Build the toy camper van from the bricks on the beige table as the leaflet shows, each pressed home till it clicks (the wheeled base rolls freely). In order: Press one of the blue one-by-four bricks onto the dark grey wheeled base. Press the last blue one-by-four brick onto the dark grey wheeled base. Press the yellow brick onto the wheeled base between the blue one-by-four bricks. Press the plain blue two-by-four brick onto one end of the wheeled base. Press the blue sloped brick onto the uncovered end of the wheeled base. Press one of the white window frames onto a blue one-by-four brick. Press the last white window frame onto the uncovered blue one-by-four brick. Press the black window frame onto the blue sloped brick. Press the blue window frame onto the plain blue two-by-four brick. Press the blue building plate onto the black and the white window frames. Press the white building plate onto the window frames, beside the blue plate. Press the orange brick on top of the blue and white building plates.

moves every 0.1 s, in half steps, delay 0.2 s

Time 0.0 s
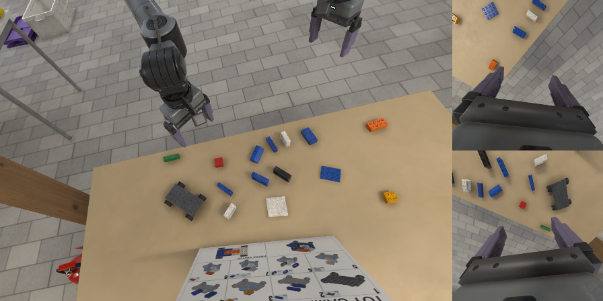C561 R459628333501600499431500428094e422564415 L555619389499600494436504577094e521573476

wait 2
L501496495499504498500
L505490485497512495500
L509482476493520492500
L509476469491528489500
L511470461492534486500e530500491
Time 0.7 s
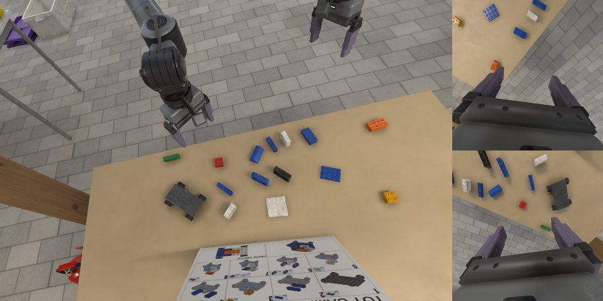C561 R459628334501600499431500428094e422564415 L555618388501600493440506579094e522573475

L512462453490542483500e537500487
L512454446488548479500e538498486
L509448441487554475500
L507442438489560469500
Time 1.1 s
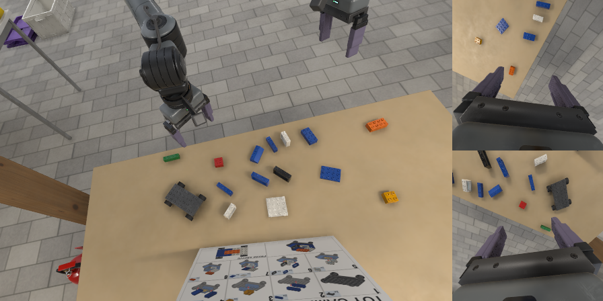C561 R459628333501600499431500428094e422564415 L558611379508598485463517591094e528573473

L503438435488566465500
L500432434491572461500e555490479
L494428436492576456500e561488477
L491426438492578451500e562484479
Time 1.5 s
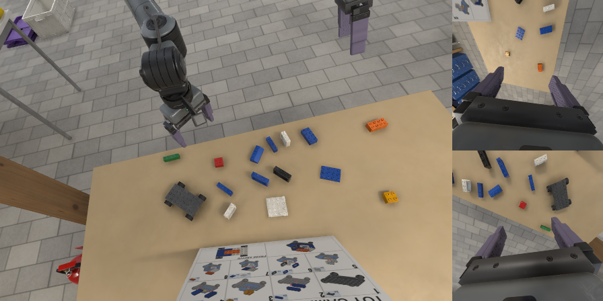C561 R459628333501600499431500428094e422563415 L559599365520593470513528595094e538572469

L485428444496580446500
L478428448498580443500
L474430453500582437500
L469434460502582433500
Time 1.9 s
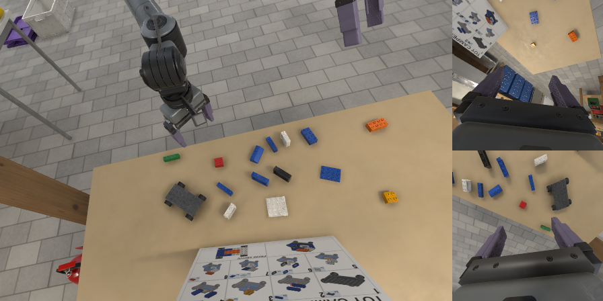C561 R459628334501600499431500428094e422564415 L557583352529582450573515567094e552568464

L467442468504580430500e563462481
L465450477507578426500e561460485
L463460485508576423500e562456486
L467466492508574420500e562452491
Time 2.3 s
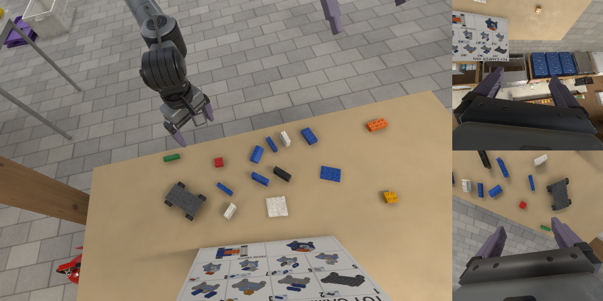C561 R460628333501600499431500428094e422564415 L550568343530567432594469511094e567560459

L471474499511572421500
L474482507513568420500e555448498
L477490512511564421500e556442499
L484498516512562423500e551442504
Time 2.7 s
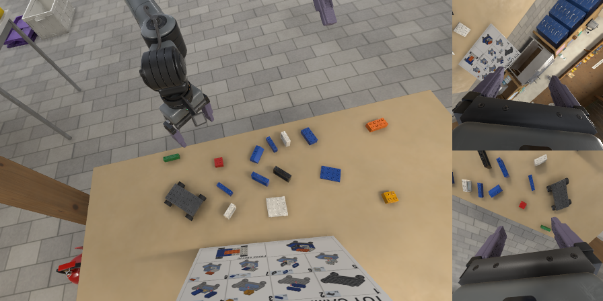C561 R459628333501600499431500428094e422564415 L543560341525555420551423462094e580550457

L487504522512558427500e545446508
L492508526512554430500e538446510
L499512529513550432500e535446512
L504516530513546436500
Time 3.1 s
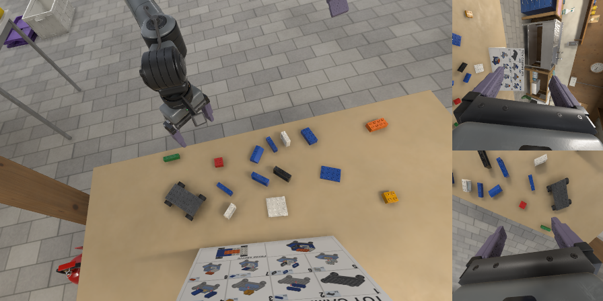C561 R459628333501600499431500428094e422564415 L539559344517551415479418447094e592537457

L507516531512544442500
L509516530512540446500
L511516531510536450500e523456514
L512514528509532457500e520458514
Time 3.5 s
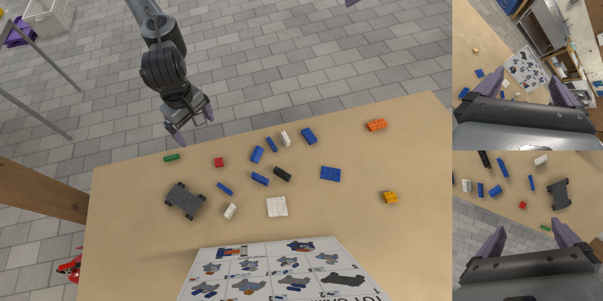C561 R459628333501600499431500428094e422563415 L539562350512551415431443456094e599525460

L514514527508528463500e515462514
L513512525508524467500
L511510522507520473500
L509508518505516478500
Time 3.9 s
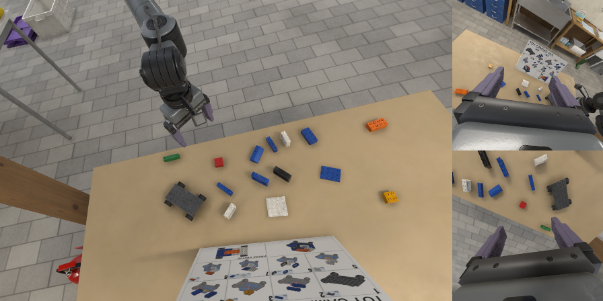C561 R459628333501600499431500428094e422564415 L542565357508555417405479477094e603516463

L507508515504512484500
L505504509503508489500
L502502503501504495500
hold
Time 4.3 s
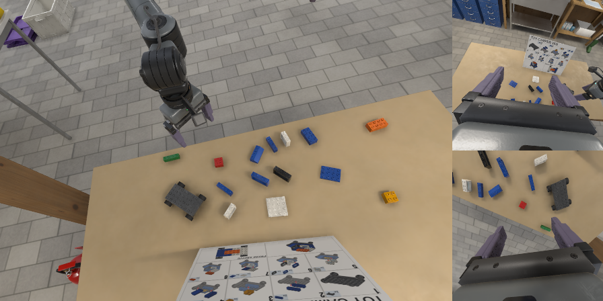C561 R459628333501600499431500428094e422564415 L545567361507557418401498489094e605512466

hold
R498498501 L500498500
R493484504496502498500 L497490495
R488468507492504495500 L495484491501502502500
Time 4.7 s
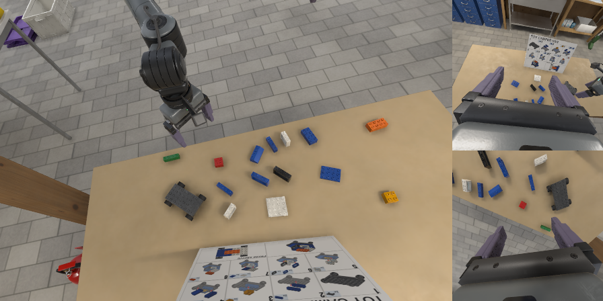C561 R459628333501600499431500428094e422564415 L545568362507557418400500491094e605512466

R485456509486508492500 L495488496
R485450509481512488500
R480446510477516486500
R479440508475516485500
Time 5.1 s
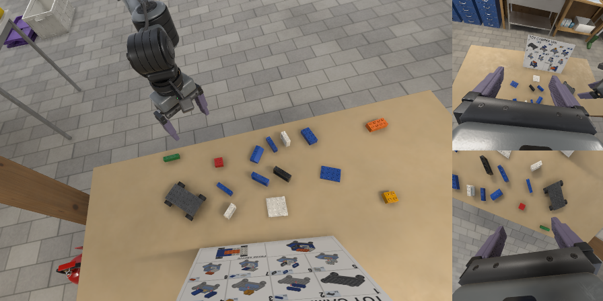C561 R457620335506599491428498431094e418567420 L544565361506558418400499492094e605511465

R478438511473516486500
R477438509473518486500
R477436509475516485500
R477436509475516485500
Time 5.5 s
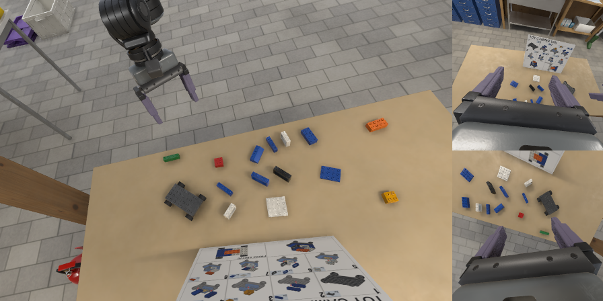C561 R452607337514594470419494442094e412571433 L544565361506558418400499492094e605511465

R477436512474516483500
R477436512474516483500e503502563
R478436511475516485500e505500560 L500500500
R476436507473516486500
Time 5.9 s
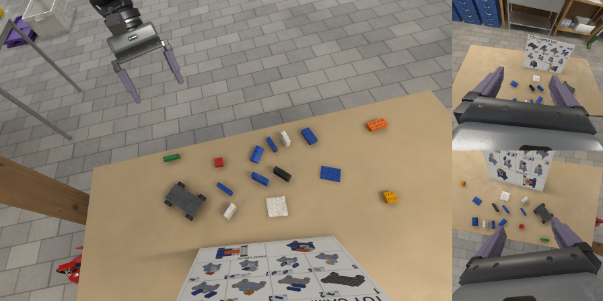C561 R447592340521584450412494453094e411573446 L544565361506558419400499492094e605511465

R477436509473518486500e529490564
R477436512475516485500e513490560
R476444510478514487500e503492552
R481456507482510490500e497494537
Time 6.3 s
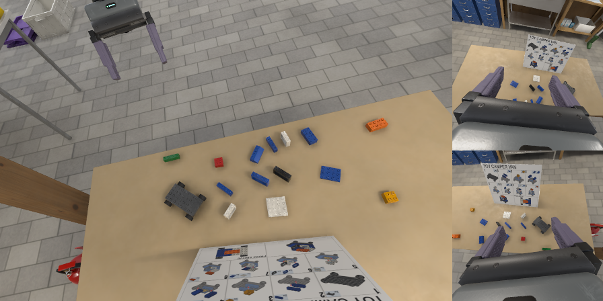C561 R442578342522569431406496466094e415572459 L544565361506558418400499492094e605511465

R490470503486508492500e494496525
R495480503492506495500e498496515
R497488502496502498500e502496508
R498494501497500499500
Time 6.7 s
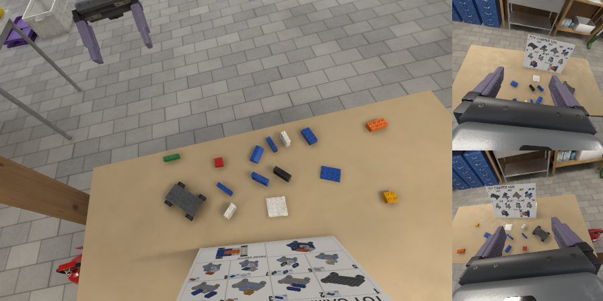C561 R438569343521559422404499473094e414570468 L544565361506558418400499492094e605511465

hold
hold
hold
R500502500 L500502500
R500506500e500506500 L500506500e500504496
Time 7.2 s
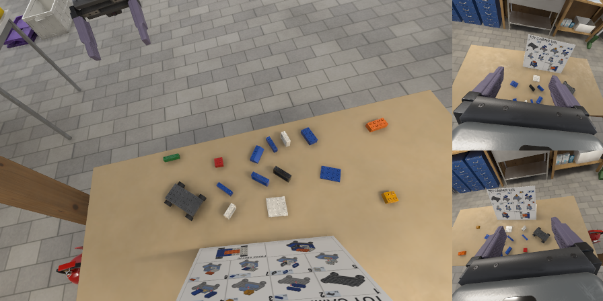C561 R437567344521557421403500474094e415570469 L544565361506558418400499492094e605511465

R500514500e502514499 L500512500e501512495
R500520500e502522499 L500520500e501520497
R500524500e499526498 L500524500e499526498
R500530500e499532498 L500530500e499532498
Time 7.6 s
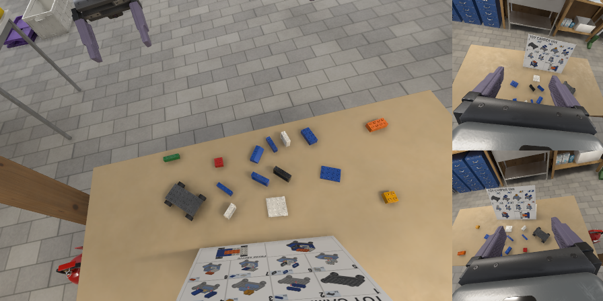C561 R438569344521557421403500474094e415571469 L544567361506558419400499492094e605512465

R500536500e500538500 L500538500e499538498
R500542500e500540500 L500544500e499542498
R500548500e500538504 L500546500e499544498
R500550500e501538506 L500548500e497546499
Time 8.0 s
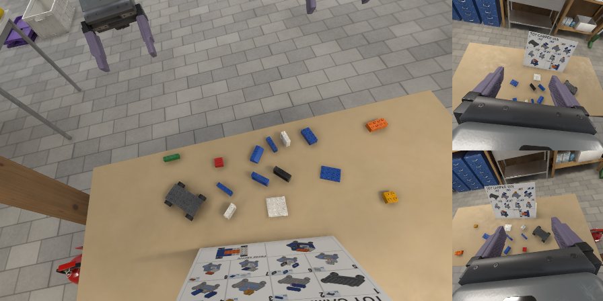C561 R438576344521557421403500474094e415578469 L544574361506558419400499492094e605519465

R500546500e502540503 L501548502e499546498
R500542500e501540502 L500544500e499544498
R499540498e500540500 L500540500e499542498
R499540498e500540500 L498538501e499540498
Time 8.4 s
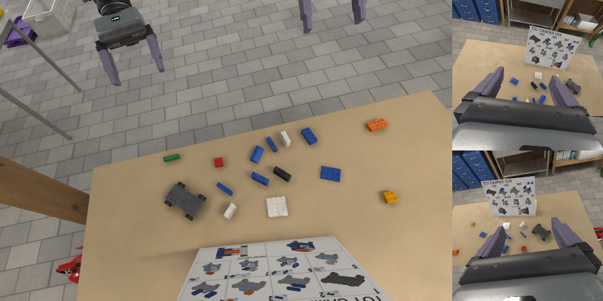C561 R438587344521558421403500474094e415587470 L544584361506558418400499492094e605529465

R500540500e500540500 L500540500e499540498
R500538500e500540500 L500538500e500540500
R500538500e500540500 L501540502e500540500
R500538500e500540500 L501540502e499540498
